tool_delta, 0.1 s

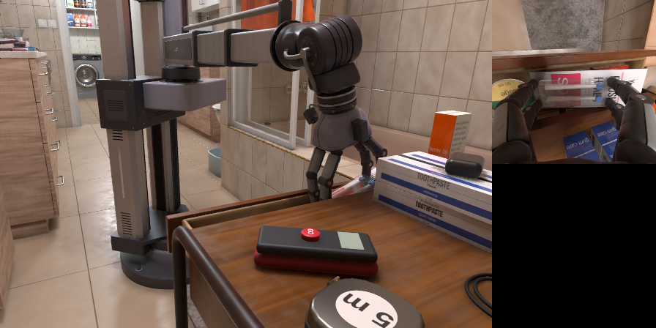R 185 219 565, 26 96 14, 85 -29 44, 104, tips 18 -62 148, 18 58 148, -18 58 147, -18 -61 147. Camera 844, 0 30 95, 100 -1 0

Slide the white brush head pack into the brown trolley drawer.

R500500499500500500486t500506501i500488501m500486502r500519502
